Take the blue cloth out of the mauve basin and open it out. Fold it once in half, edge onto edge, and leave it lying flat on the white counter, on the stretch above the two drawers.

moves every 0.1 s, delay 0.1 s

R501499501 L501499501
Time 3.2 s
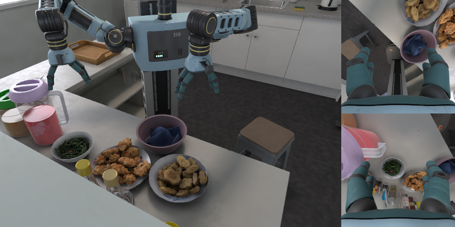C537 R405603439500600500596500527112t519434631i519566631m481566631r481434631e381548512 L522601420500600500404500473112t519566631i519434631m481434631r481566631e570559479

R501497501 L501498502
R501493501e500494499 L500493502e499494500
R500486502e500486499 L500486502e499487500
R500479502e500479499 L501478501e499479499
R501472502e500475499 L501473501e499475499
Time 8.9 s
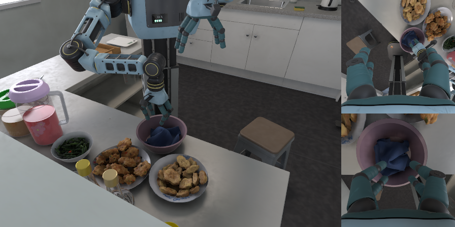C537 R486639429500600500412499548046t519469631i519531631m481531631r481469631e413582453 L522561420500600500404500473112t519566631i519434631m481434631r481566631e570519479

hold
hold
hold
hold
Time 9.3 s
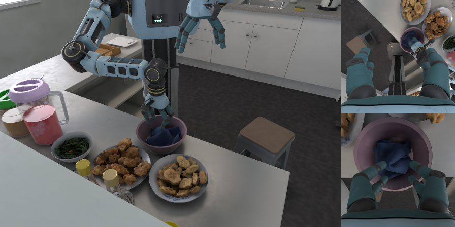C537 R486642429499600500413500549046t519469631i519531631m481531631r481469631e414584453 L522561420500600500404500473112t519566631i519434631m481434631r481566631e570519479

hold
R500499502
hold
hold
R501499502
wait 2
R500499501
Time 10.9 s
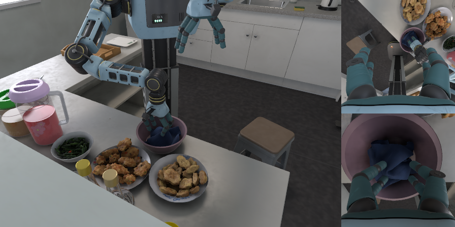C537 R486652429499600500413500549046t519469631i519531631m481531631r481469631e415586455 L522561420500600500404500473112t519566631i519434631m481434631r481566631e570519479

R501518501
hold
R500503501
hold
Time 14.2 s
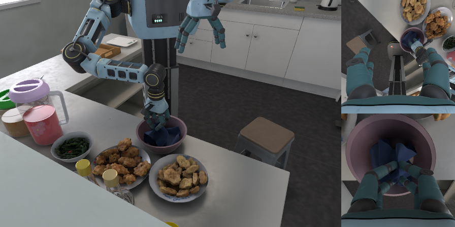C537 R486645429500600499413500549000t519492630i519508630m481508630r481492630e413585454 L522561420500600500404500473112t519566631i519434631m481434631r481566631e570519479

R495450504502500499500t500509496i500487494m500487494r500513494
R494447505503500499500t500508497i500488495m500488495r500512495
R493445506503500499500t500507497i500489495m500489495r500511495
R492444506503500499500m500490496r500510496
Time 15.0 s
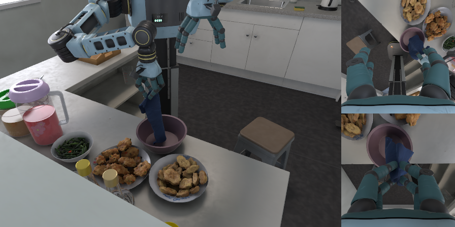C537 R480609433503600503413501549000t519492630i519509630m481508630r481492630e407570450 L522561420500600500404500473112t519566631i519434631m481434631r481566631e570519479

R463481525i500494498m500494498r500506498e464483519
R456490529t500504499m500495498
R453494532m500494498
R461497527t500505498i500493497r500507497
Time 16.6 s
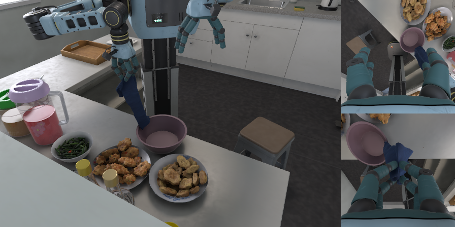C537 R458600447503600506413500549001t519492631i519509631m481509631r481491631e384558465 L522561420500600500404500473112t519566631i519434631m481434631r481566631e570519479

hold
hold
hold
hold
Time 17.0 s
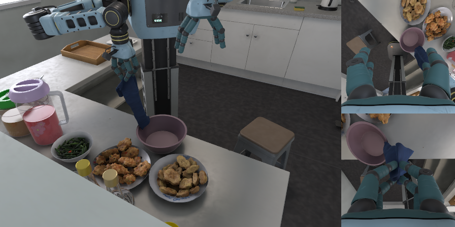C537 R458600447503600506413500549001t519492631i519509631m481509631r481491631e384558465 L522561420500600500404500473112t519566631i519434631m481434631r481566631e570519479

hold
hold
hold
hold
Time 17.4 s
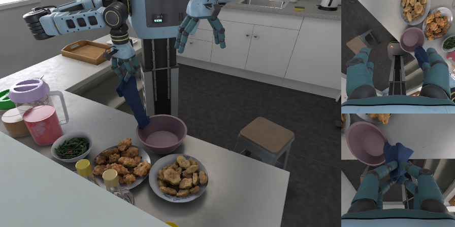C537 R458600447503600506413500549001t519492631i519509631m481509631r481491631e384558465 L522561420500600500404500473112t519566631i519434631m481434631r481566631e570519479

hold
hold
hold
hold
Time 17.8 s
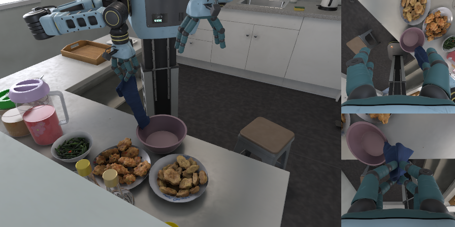C537 R458600447503600506413500549001t519492631i519509631m481509631r481491631e384558465 L522561420500600500404500473112t519566631i519434631m481434631r481566631e570519479

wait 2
R484495505503504499500
R466491509506508498500
R452491513507511498500
R447494517507512498500
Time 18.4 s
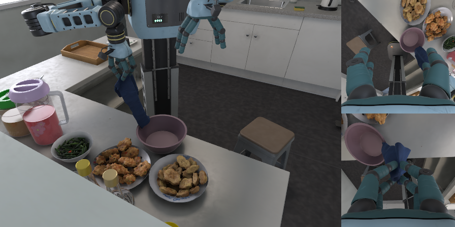C537 R453599448505600509415500553001t519492631i519509631m481509631r481491631e380554471 L522561420500600500404500473112t519566631i519434631m481434631r481566631e570519479

R446498519506513499500
R445502520505514500500
R445505521504514501500
R444506522504514502500e502466564
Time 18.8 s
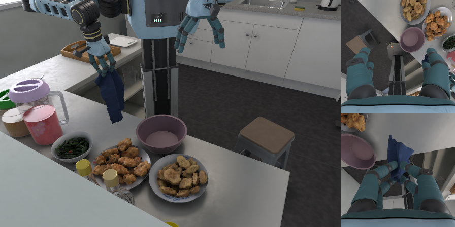C537 R434598454509598515424497565001t519492631i519509631m481509631r481491631e371539494 L521561420500600500404500473112t519566631i519434631m481434631r481566631e570519479

R446507525503514502500e508473560
R447507527503514502500
R449508528502515503500
R451508529502515504500
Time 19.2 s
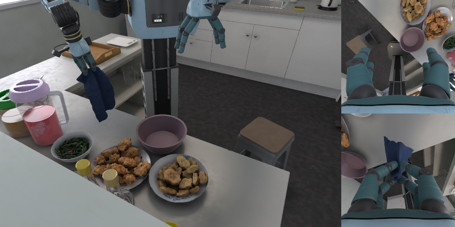C537 R415601462511598517437494577001t519492631i519509631m481509631r481491631e373527517 L522561420500600500404500473112t519566631i519434631m481434631r481566631e570519479

R452508530502515504500
R452508530502514504500
R452509531502514504500
R455508529502514504500e514495523
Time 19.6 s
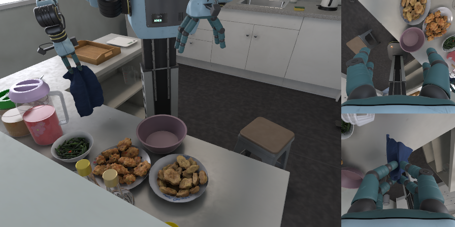C537 R397604472511598517452490587001t519492631i519509631m481509631r481491631e379521532 L522561420500600500404500473112t519566631i519434631m481434631r481566631e570519479

R469506521
R485502511
R496500504501501501500
hold
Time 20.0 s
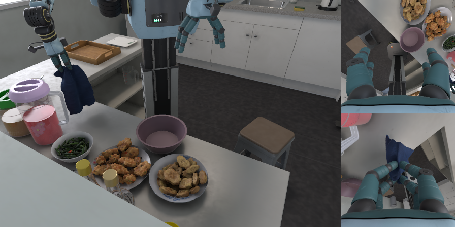C537 R385607479511598517464488592001t519492631i519509631m481509631r481491631e383520539 L522561421500600500404500473112t519566631i519434631m481434631r481566631e570519479

hold
hold
hold
hold
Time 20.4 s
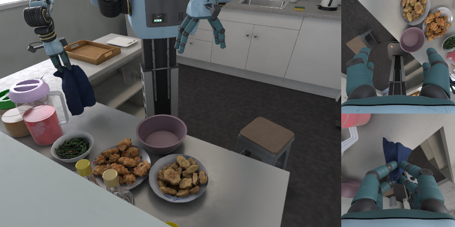C537 R385607479510598518464487592001t519492631i519509631m481509631r481491631e383520539 L522561420500600500404500473112t519566631i519434631m481434631r481566631e570519479

hold
hold
hold
hold
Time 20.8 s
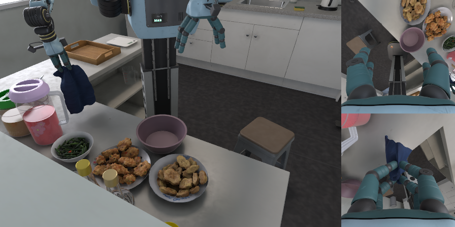C537 R385607480510598518464487592001t519492631i519509631m481509631r481491631e383520539 L522561420500600500404500473112t519566631i519434631m481434631r481566631e570519479

hold
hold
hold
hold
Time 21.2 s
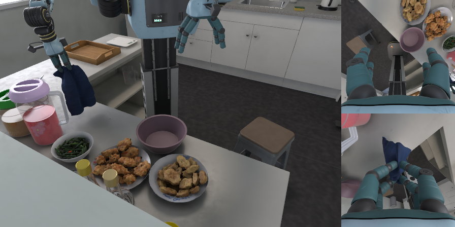C537 R385607480510598518464487592001t519492631i519509631m481509631r481491631e383520539 L522561420500600500404500473112t519566631i519434631m481434631r481566631e570519479

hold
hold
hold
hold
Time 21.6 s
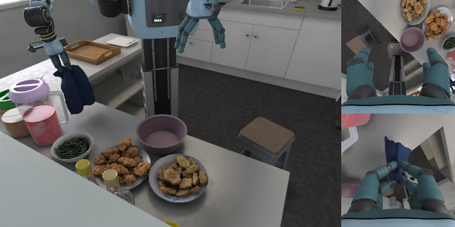C537 R385607480510598518464487592001t519492631i519509631m481509631r481491631e383520539 L522561420500600500404500473112t519566631i519434631m481434631r481566631e570519479

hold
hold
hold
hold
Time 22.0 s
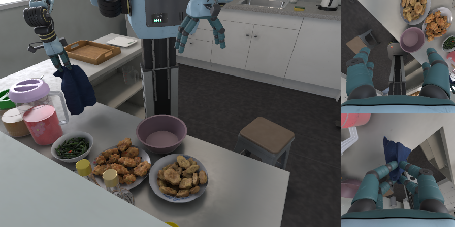C537 R385607480510598518464487592001t519492631i519509631m481509631r481491631e383520539 L522561420500600500404500473112t519566631i519434631m481434631r481566631e570519479

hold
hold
R502501501499499500500
R506507498498493499500
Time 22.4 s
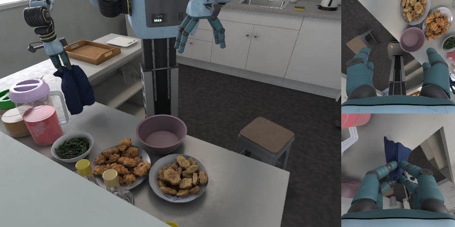C537 R385607480510598518464487592001t519492631i519509631m481509631r481491631e383520539 L522561420500600500404500473112t519566631i519434631m481434631r481566631e570519479

R511514495497487498500
R517519491497485498500
R522523488497487499500
R529526485497491500500
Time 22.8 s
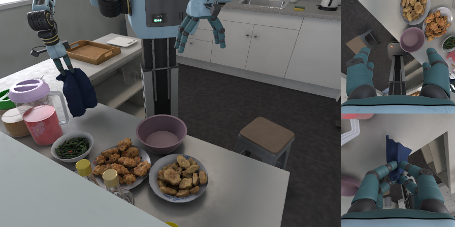C537 R388611478510598517453490588001t519492631i519509631m481509631r481491631e381521536 L522561420500600500404500473112t519566631i519434631m481434631r481566631e570519479

R534528482
R537528480498498501500
R539529478498499501500e481523455
R540529478497500501500e484527453
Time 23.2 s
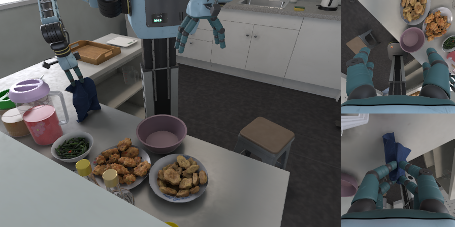C537 R398621471508598515446491584001t519492631i519509631m481509631r481491631e375525524 L522561420500600500404500473112t519566631i519434631m481434631r481566631e570519479

R541530478496500501500e488530450
R541529479496500501500e492531450
R541529479495500502500
R540529479495500502500
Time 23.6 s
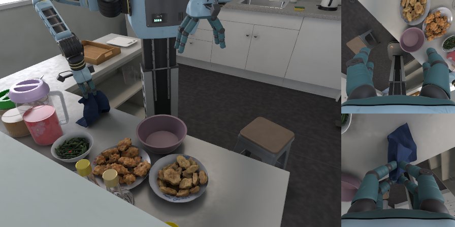C537 R412632463506599512446493584001t519492631i519509631m481509631r481491631e370535507 L522561420500600500404500473112t519566631i519434631m481434631r481566631e570519479

R540529479495500502500
R540530481495500502500
R538530482495500502500
R537530483495500502500
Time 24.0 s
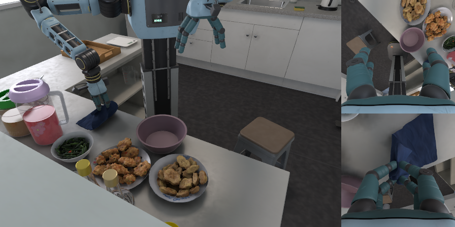C537 R426643455504600507446496584001t519492631i519509631m481509631r481491631e371548489 L522561420500600500404500473112t519566631i519434631m481434631r481566631e570519479

R536530483495500502500
R535531484495500502500
R532529486496500502500
R522520491
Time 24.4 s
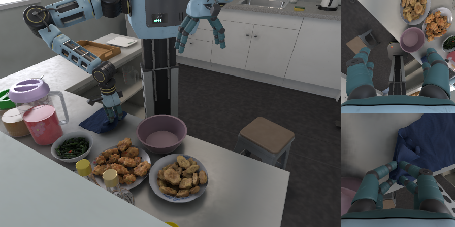C537 R439654448501600502446499584001t519492631i519509631m481508631r481491631e378560475 L522561420500600500404500473112t519566631i519434631m481434631r481566631e570519479

R511509496
hold
R501499501499500500500
hold
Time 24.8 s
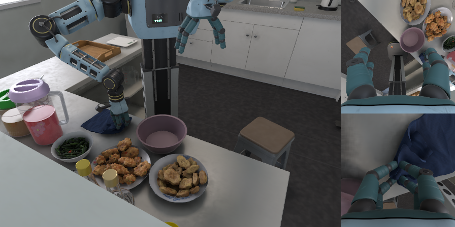C537 R445659446500600500446499584001t519492631i519509631m481508631r481491631e383566470 L522561420500600500404500473112t519566631i519434631m481434631r481566631e570519479

hold
Rt500501500i500499500m500500499
R500498501t500497500i500503500m500503500r500497500
R500497501t500490500i500509500m500510500r500491500
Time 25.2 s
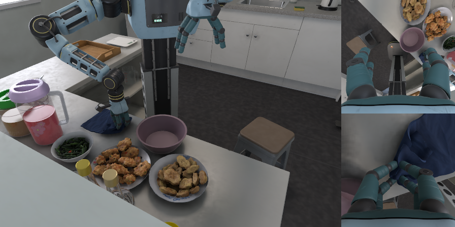C537 R445659446500600500446500584001t519492631i519509631m481508631r481491631e383566470 L522561420500600500404500473112t519566631i519434631m481434631r481566631e570519479

R500497501t500485500i500513500m500514501r500487500
R501497501i500512500r500488500
R501496501
R501492501
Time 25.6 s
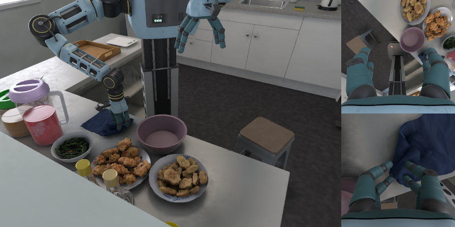C537 R444658446500600500446500584024t519480631i519519631m481520631r481481631e383565470 L522561420500600500404500473112t519566631i519434631m481434631r481566631e570519479

R502487500
R503479500
R503472500500499500500
R501470502500496500500
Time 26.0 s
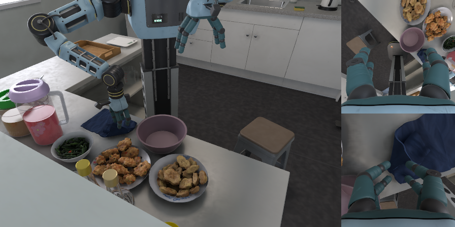C537 R445654445500600500446500584030t519477631i519523631m481523632r481477631e382564470 L522561420500600500404500473112t519566631i519434631m481434631r481566631e570519479

R496473505500493500500
R488480510500489500500
R481486514500485500500
R476491518500482500500
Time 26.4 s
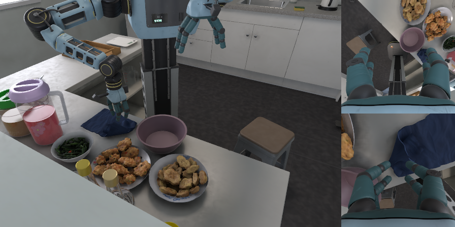C537 R444645446500600500440500580030t519477631i519523631m481523632r481477631e379559474 L522561420500600500404500473112t519566631i519434631m481434631r481566631e570519479

R474495520500480501500
R473497520500480501500
R472500520500482501500
R471505521500486500500
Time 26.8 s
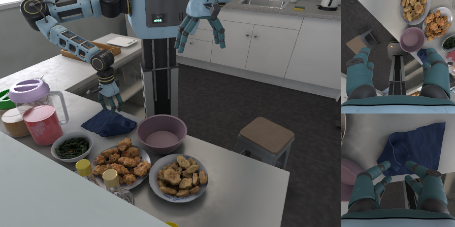C537 R435643453500600499423500564030t519477631i519523631m481523632r481477631e374552483 L522561420500600500404500473112t519566631i519434631m481434631r481566631e570519479

R469512522500490500500
R468520524500494500500
R467525524
R467529524
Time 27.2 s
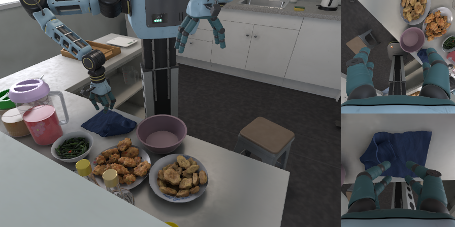C537 R424646460500600499415501552030t519477631i519523631m481523632r481477631e371546491 L522561420500600500404500473112t519566631i519434631m481434631r481566631e570519479

R468528523
R478519517
R489509509
hold
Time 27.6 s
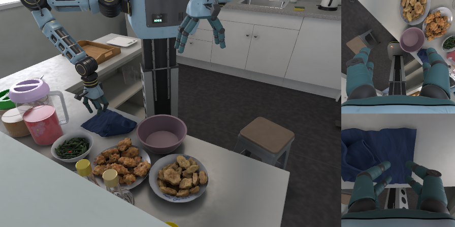C537 R413656467500600499414501552030t519477631i519523631m481523632r481477631e370543494 L522561420500600500404500473112t519566631i519434631m481434631r481566631e570519479

hold
hold
hold
R501508501
R501516501
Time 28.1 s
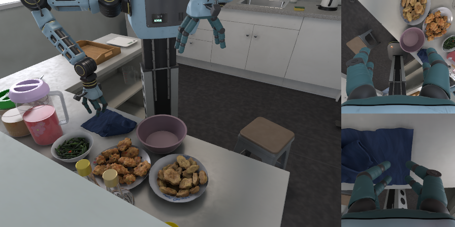C537 R412657468500600499414500552030t519477631i519523631m481523632r481477631e370543494 L522561420500600500404500473112t519566631i519434631m481434631r481566631e570519479

R500521501
R500520500
R501517501
R501514501
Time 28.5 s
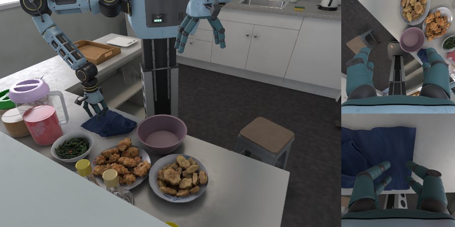C537 R412663468500600499414500552030t519477631i519523631m481523632r481477631e371548491 L522561420500600500404500473112t519566631i519434631m481434631r481566631e570519479

hold
R501504501
hold
R500503501
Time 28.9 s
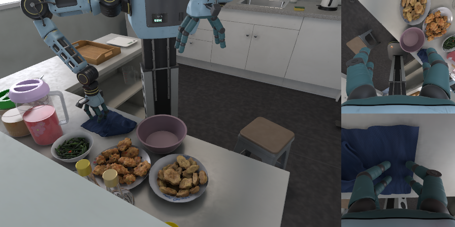C537 R412666468500600499414500552030t519477631i519523631m481523631r481477631e371550489 L522561421500600500404500473112t519566631i519434631m481434631r481566631e570519479

hold
Rt500505500i500495500m500495500r500505500
hold
Rt500505500
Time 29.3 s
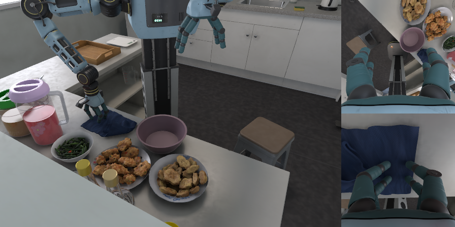C537 R412666468500600500414500552029t519478631i519523631m481523631r481477631e371550489 L522561420500600500404500473112t519566631i519434631m481434631r481566631e570519479

Rt500505500i500495500m500496500r500505500
Rt500505500i500496500m500496500r500505500
Rt500505500i500496500m500496500
Rt500505500i500496500m500496500r500504500
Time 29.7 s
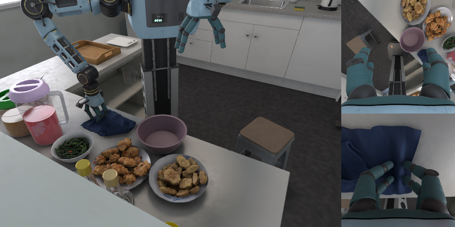C537 R412666468500600499414500552017t519484631i519517631m481518631r481483631e371550489 L522561420500600500404500473112t519566631i519434631m481434631r481566631e570519479

Rt500505500i500496500m500496500r500504500
Rt500505500i500496500r500504500
Rt500505500i500496500m500501500r500504500
Rt500505500m500502501r500504501
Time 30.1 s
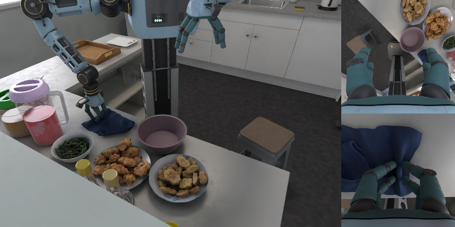C537 R412666468500600499414500552008t519490631i519514631m481514630r481487631e371550489 L522561420500600500404500473112t519566631i519434631m481434631r481566631e570519479

Rt500499500i500496501r500504501
R500503501501500500500t500499500i500501500r500504500
Rr500505500
Ri500503500r500505500
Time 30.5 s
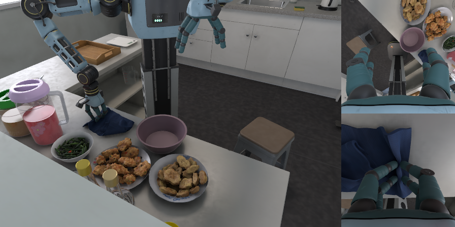C537 R412666468500600499414500552004t519491631i519511631m481515631r481492631e371550489 L522561420500600500404500473112t519566631i519434631m481434631r481566631e570519479

hold
Rr500504500
Rt500499500i500501500m500500501r500501500
Rt500509495i500486494m500485494r500514492
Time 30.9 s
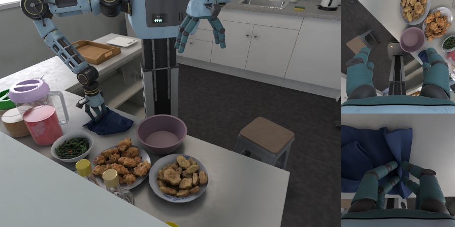C537 R412666468500600500414500552005t519491631i519513630m481515631r481497631e371550489 L522561420500600500404500473112t519566631i519434631m481434631r481566631e569519479

Rt500519490i500472485m500472485r500526482
Rt500524485i500465476m500463476r500534472
Ri500467477
Rm500464476
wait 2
R501488501
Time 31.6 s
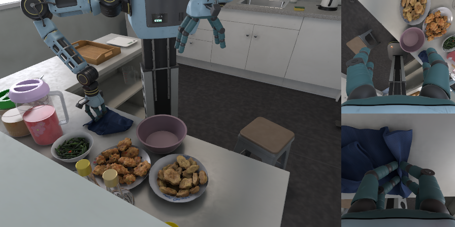C537 R412666468500600500414500551000t519494629i519509629m481514630r481498630e371550489 L522561420500600500404500473112t519566631i519434631m481434631r481566631e570519479

R502475500
R503463500e495479522
R505459499
R508457498501499499500
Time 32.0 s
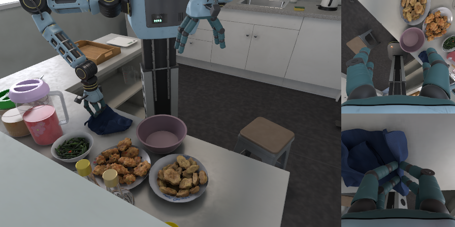C537 R412658467500600500414500552000t519494629i519509629m481514630r481498630e370546492 L522561420500600500404500473112t519566631i519434631m481434631r481566631e570519479

R512456496503499498500
R516454492505499497500
R521452489506499497500
R524450487507499496500
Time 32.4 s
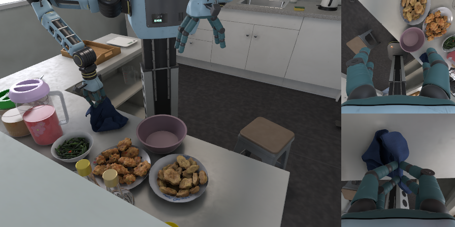C537 R416642465502600503414500551000t519494629i519509629m481514630r481498630e370539500 L522561420500600500404500473112t519566631i519434631m481434631r481566631e570519479

R526449487507499495500
R527449487507499495500
R527449487507499495500
R527449487506499496500
